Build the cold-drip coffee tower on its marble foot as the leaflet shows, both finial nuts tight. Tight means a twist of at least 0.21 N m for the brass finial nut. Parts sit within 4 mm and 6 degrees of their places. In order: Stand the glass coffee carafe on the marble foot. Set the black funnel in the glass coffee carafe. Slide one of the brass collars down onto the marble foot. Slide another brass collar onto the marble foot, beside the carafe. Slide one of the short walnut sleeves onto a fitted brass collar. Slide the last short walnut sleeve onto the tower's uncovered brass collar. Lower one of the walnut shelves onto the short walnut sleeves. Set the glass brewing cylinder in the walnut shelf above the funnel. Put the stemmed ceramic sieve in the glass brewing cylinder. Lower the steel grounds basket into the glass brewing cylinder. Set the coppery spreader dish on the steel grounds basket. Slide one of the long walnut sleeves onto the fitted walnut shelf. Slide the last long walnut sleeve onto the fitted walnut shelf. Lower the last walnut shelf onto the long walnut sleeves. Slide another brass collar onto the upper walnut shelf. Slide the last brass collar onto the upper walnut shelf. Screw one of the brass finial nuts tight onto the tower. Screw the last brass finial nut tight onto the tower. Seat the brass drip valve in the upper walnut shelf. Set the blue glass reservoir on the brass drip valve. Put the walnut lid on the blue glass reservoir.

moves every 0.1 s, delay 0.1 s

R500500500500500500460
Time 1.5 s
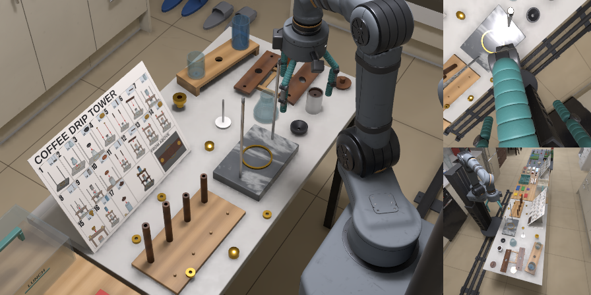C548 R548767530500600500555500583128e573677479

R498501503500499500460
R496502508500497500460
R490504517500494500460
R485506528500490500460
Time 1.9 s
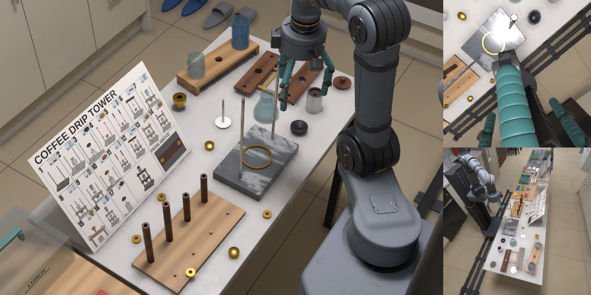C548 R547768533501600500552500585111e572677481

R480508537500487500463
R477509543501485500500
R476511546501484501500
R477513547501483501500
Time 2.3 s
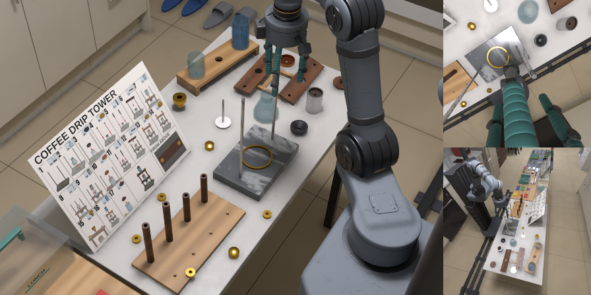C548 R538771549501600499534501594075e564682496

R481519547501483501500
R486526546502484501500
R493532542502485501500
R499537538502485501500
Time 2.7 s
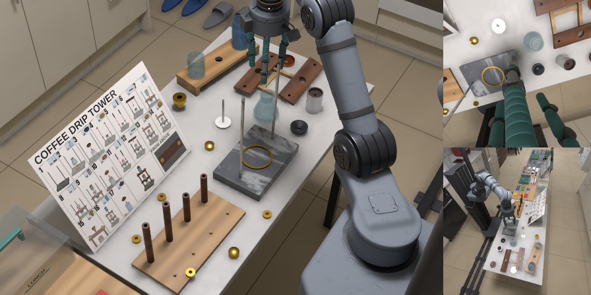C548 R531781569501600499510501599070e555696514

R504541534502486501500
R508544531502488501500
R510543528501489501500
R511539524501491500500
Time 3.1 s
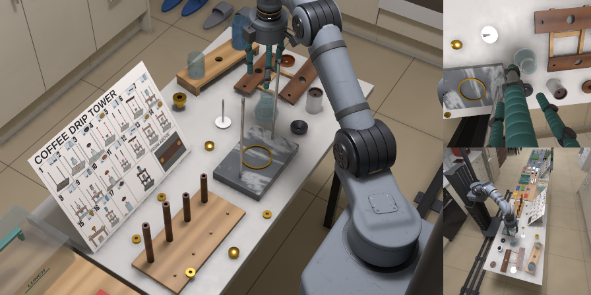C548 R533799582500600499490501599070e553712527

R508530519502493500500
R505519513502495501500
R503509507
R502503503501499500500
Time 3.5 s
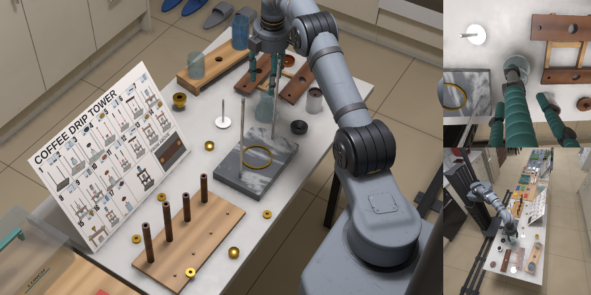C548 R536811589500600499480501598070e553725534

hold
hold
R500501500
R500505501
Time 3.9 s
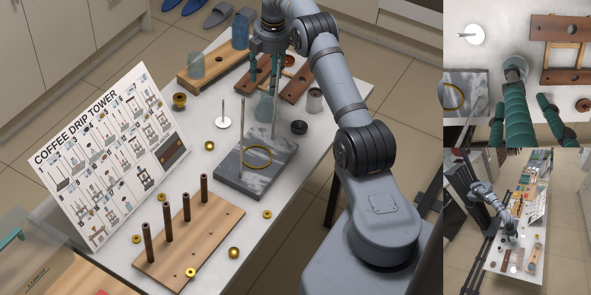C548 R536811589500600500480500598070e554726534

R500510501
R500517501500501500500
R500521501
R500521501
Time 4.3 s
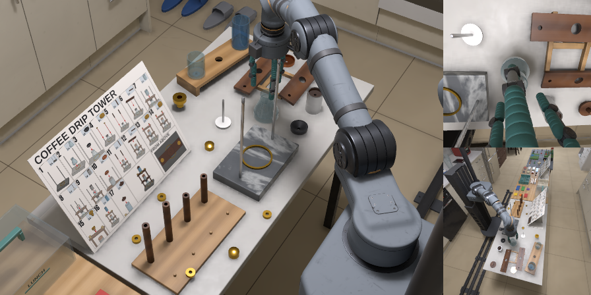C548 R536817590500600500480500598070e554728535

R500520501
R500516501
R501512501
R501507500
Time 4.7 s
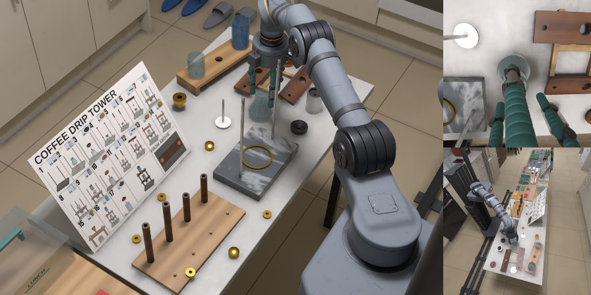C548 R535824590500600500480500598070e553733536

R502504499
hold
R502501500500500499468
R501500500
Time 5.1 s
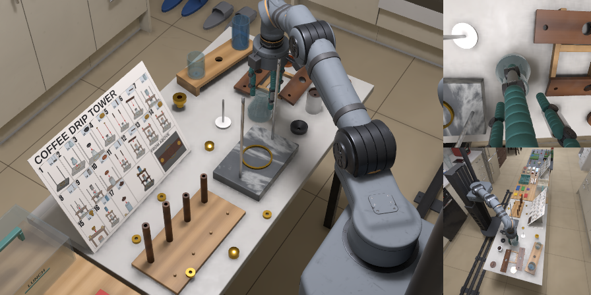C548 R536826590500600500480500598070e553733536

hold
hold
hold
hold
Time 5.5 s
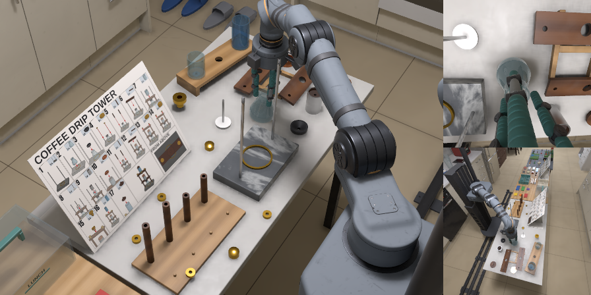C548 R535825590500600501480499598044e553733536

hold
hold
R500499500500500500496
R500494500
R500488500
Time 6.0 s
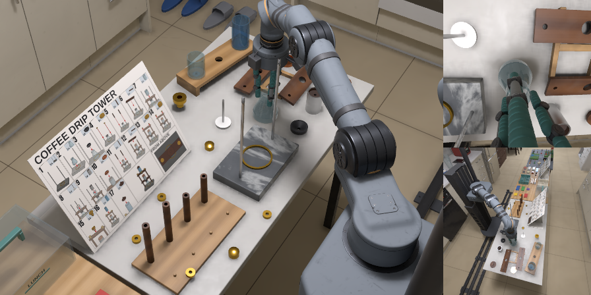C548 R536826590500600500480500598041e553733536

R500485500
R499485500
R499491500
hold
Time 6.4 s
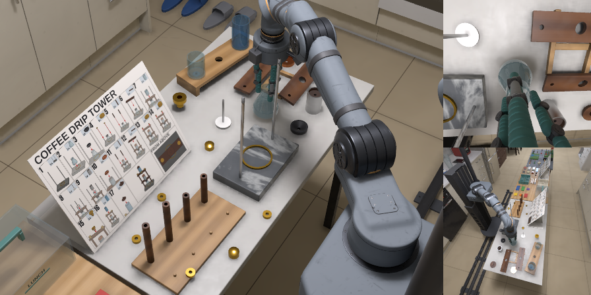C548 R536820590500600500480500598041e553730535

hold
R498494499
R495487497500501500500
R490476494500503500500
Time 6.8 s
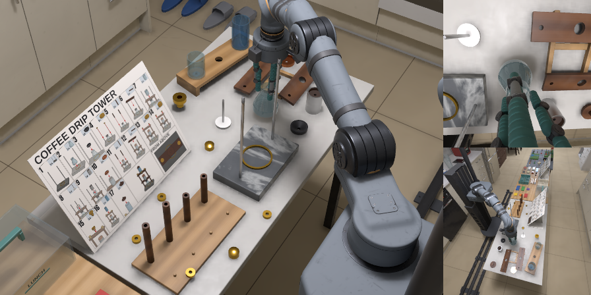C548 R536819590500600500481500598041e553729535

R486466491499504500500
R483457489499505500500
R482454488500506500500
R482456484500507500500
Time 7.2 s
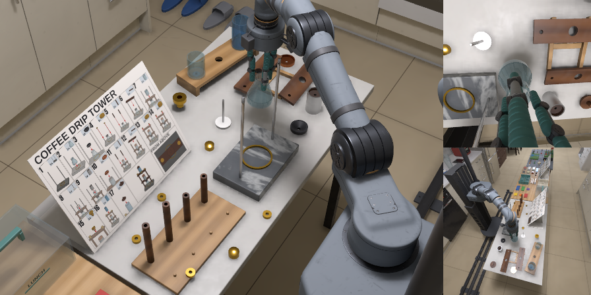C548 R530805587500600500486500599041e550722532

R482462479499507500500
R485476473499507500500
R489492468499508500500e502470478
R495510463499509500500
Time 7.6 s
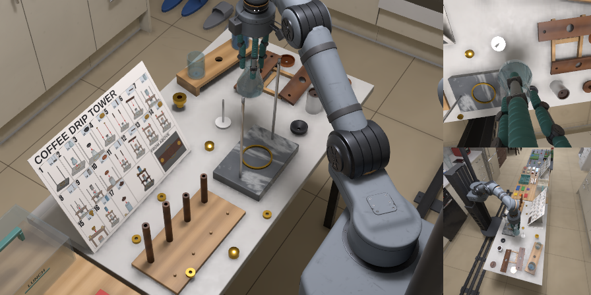C548 R523789578500600500497500600041e547710524

R500523460499509500500
R501530459499508500500
R502533460499507500500
R503532464499507500500
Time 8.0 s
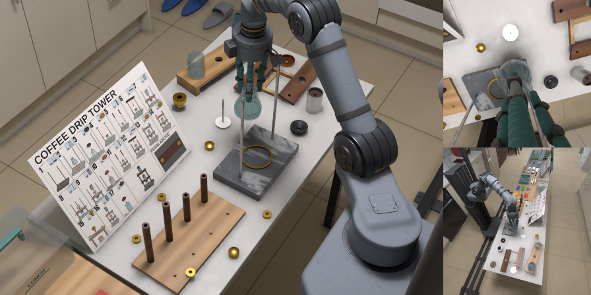C548 R521797562500600501510499600041e549699515

R503527469499506500500
R502519477499504500500
R501511486499502500500
R501504494
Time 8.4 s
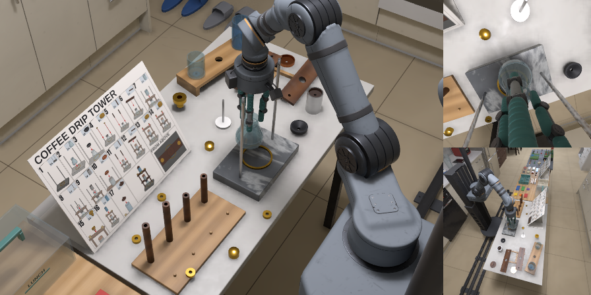C548 R522809548500600500519500598041e548697511

hold
R500500500
R500500500
hold
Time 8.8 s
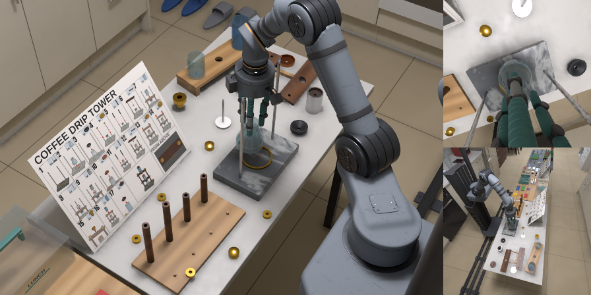C548 R522811547500600500519501598041e548697511

R502501497500500499500
R504503494
R507505490499500498500
R510506487
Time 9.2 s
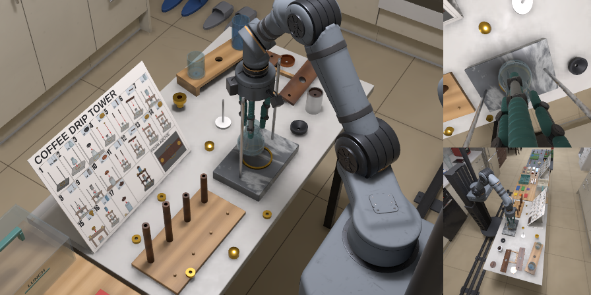C548 R523812545501600500519500598041e548697510

R509505489499500498500
R507504492
R503505496
R500506499500500499500
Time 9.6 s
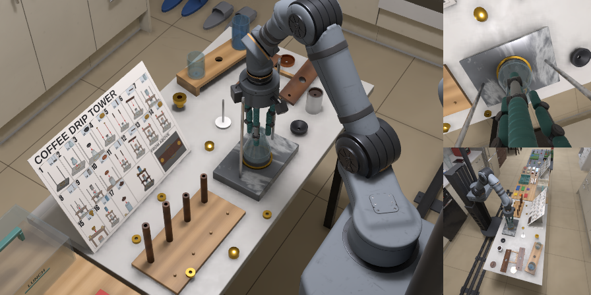C548 R527814541503600498519501598041e548696510

R500506500
R500506500
R500506500
R500506500
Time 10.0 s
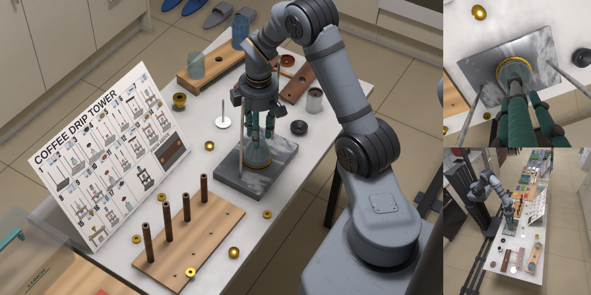C548 R527817541504600498519501598041e547697511

hold
hold
R500501500500500500519
hold
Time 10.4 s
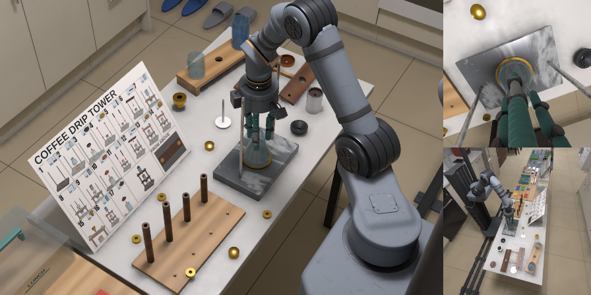C548 R527818541504600498519501598041e546698511

hold
hold
hold
hold
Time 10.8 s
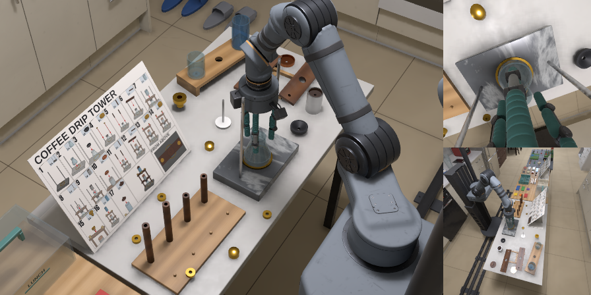C548 R527818541504600498519501598060e546699512

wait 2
R500493500
R500486500
R502480500
R506479499500499500500
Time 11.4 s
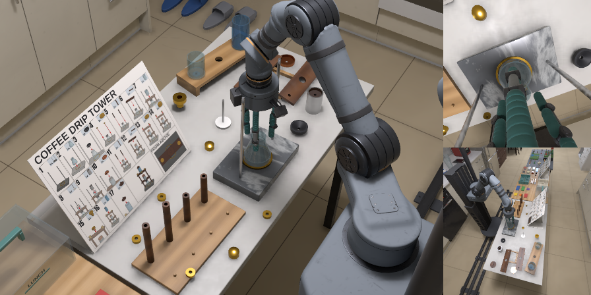C548 R527815541504600498519501598060e547697510

R517486499500496500500
R530494499500494501510
R542498500500491501500
R549499501500489501500
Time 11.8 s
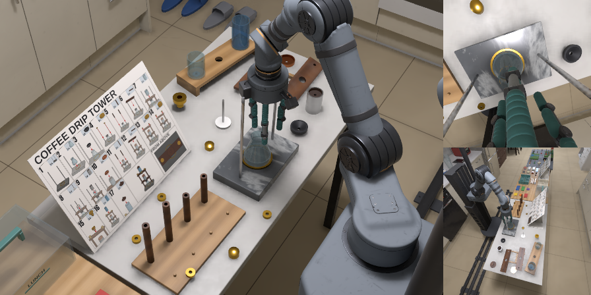C548 R534809540503600499514501599061e554692507

R549503506500488500500
R545508514500487500500
R533515526499486500500
R520521537500487500500
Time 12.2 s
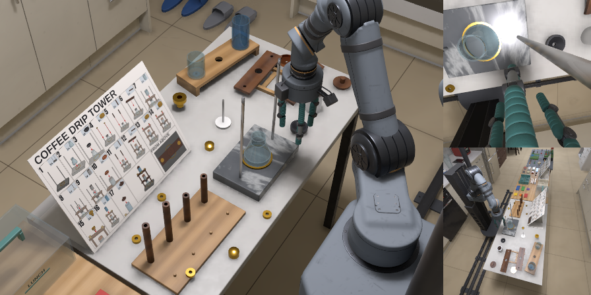C548 R555810543502600500496500600070e568690509

R509525543500488500500
R501526545501489501500
R498524544501491501500
R497521539501492501500
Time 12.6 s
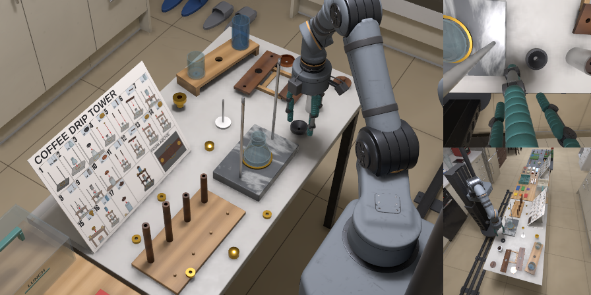C548 R560821561501600499477502597070e571703523

R497515528502494500500
R498509517502496500500
R499503508
hold
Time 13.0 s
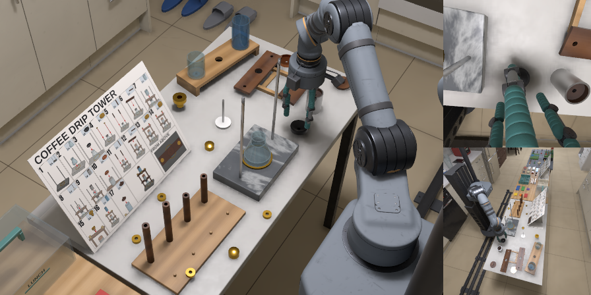C548 R560828573500600499468501595070e570714531

R499500501
hold
R499501500
R500505500
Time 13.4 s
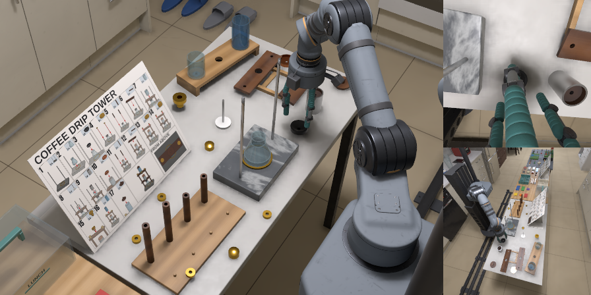C548 R560828574500600500468500595070e570714531

R500510500
R499515500
R499520500
R500521500
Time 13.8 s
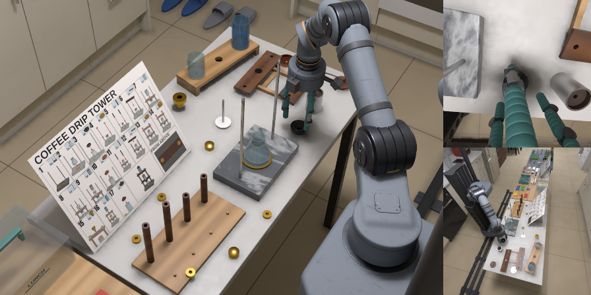C548 R559832574500600500468500595070e569717533

R500519500
R500515500
R500511500
R500506500
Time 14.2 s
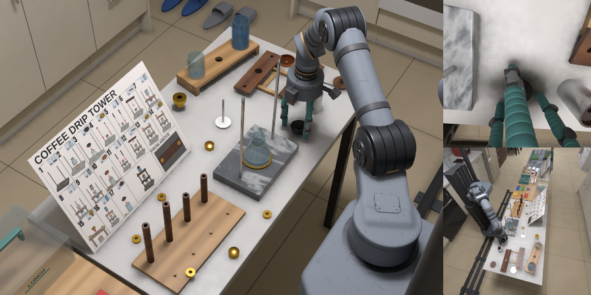C548 R559840574500600499468501595070e569723535

hold
hold
R500500500500500500479
hold
hold
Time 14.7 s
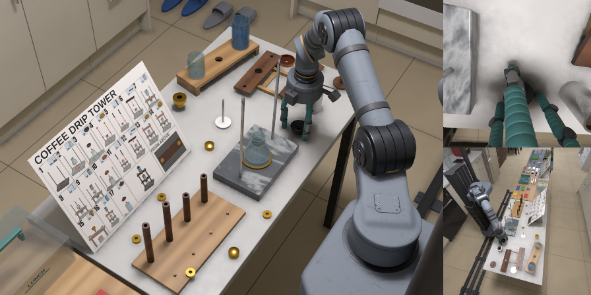C548 R559842574500600500468500595070e568724536

hold
hold
hold
R500499500500500500497
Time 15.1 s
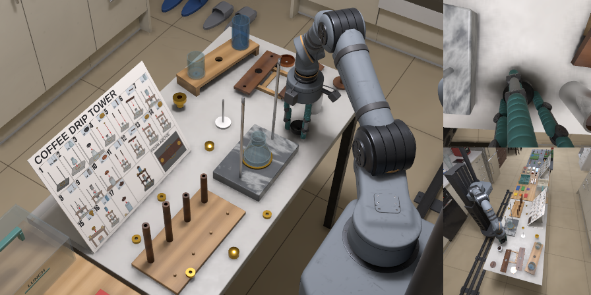C548 R559842574500600500468500595050e569724536

R500494500
R500488500500500500496
R500485500500500500509
R500487500
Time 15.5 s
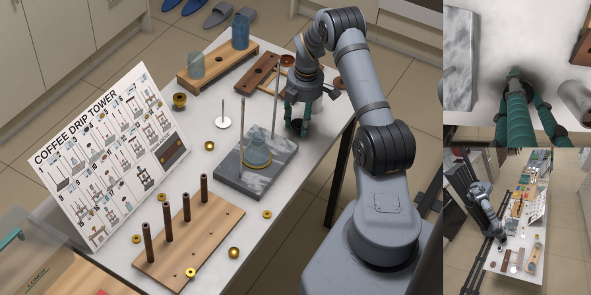C548 R559839574500600500468500595049e569722535

R500492500
hold
hold
hold
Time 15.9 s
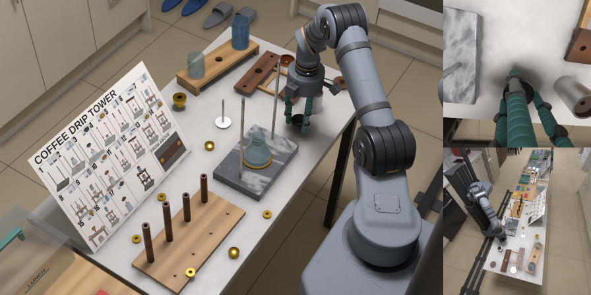C548 R559836574500600500468500595050e569719534

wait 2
R499497495500501500500
R498493489500502500500
R496486479500504500500
R494480469500506500500
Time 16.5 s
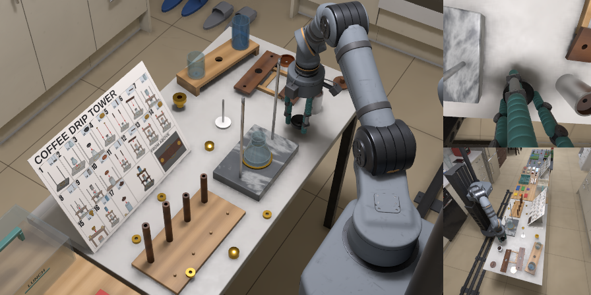C548 R559834572500600500469500595050e569717532

R493475462500507500500
R492473458499508500500
R492472456498508500500
R491472456498508500500
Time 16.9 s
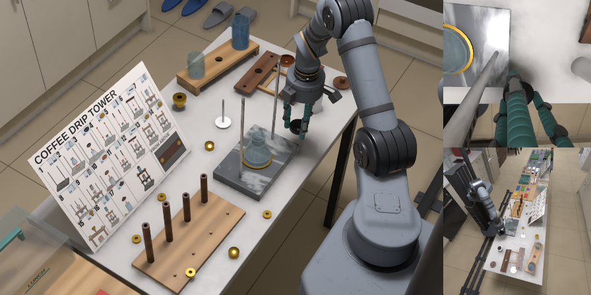C548 R556824556500600502479498598050e567702522

R487472459498510500500e498473466
R481473465498511499500e495478467
R474477477498511499500
R466483491499511500500
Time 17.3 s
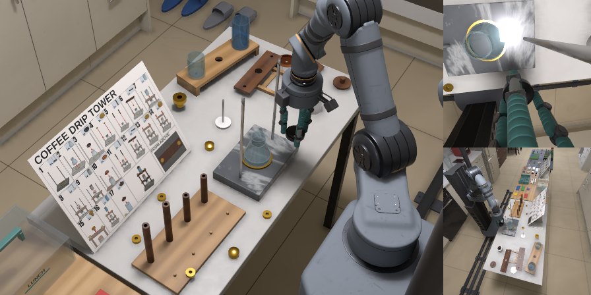C548 R550811539500600501494499600050e566690507

R458489507499511500500
R455494519499511500500
R459498524500510500500
R465500522501507501500
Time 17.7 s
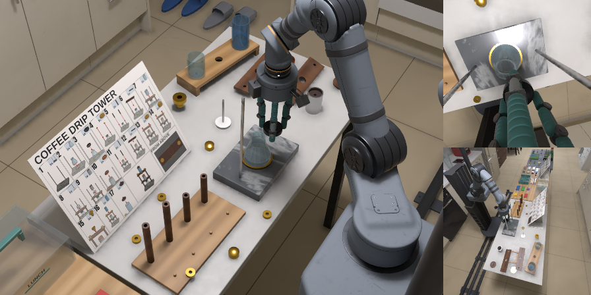C548 R533806540501600499511501599050e556690505

R475500516501505501500
R486499510501503501500
R494500505
hold
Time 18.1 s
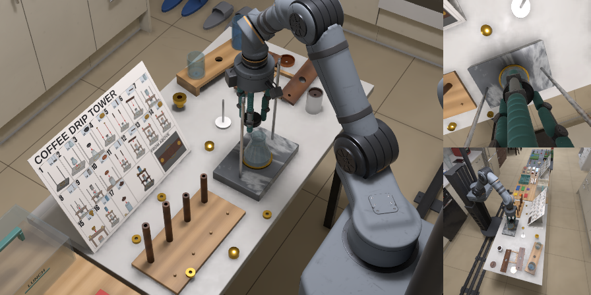C548 R522806547501600499519500598050e548695509

hold
hold
R502501497
R505503493
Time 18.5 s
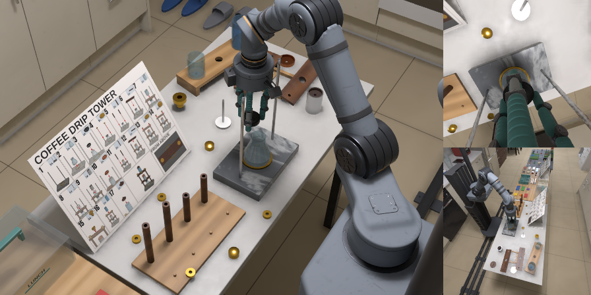C548 R522806548500600500519500598050e548695509

R510505488
R512507485
R510506486
R507505491
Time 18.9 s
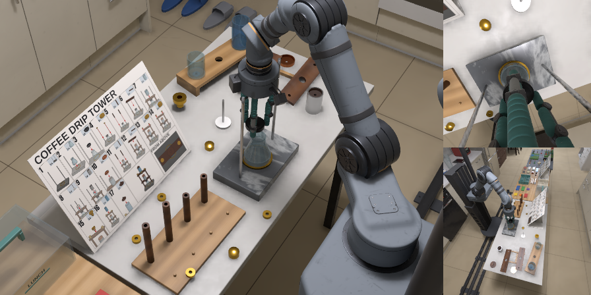C548 R525808543500600500519500598050e550693507

R503506495
R501507499
R500507500
R500506500
